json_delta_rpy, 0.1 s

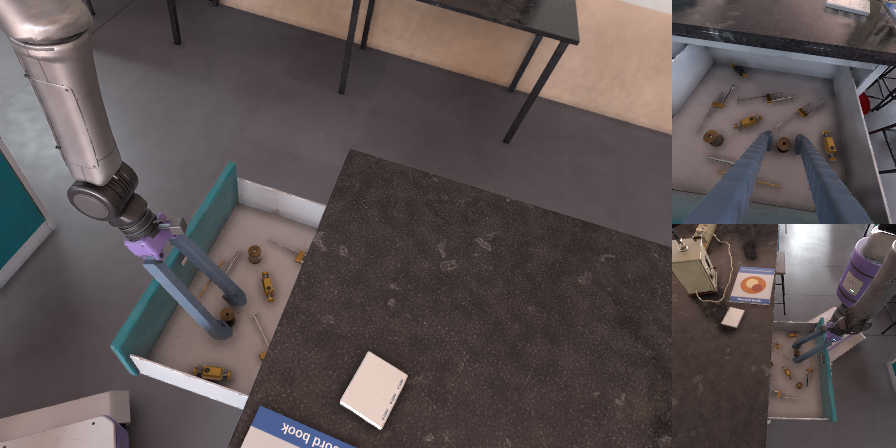R 650 148 727, 41 -27 -87, -54 -84 1, 58. Camera 633 -315 1703, 28 54 -80, 94 -30 13

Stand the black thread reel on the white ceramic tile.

{"arm": {"grip": 0.10}}
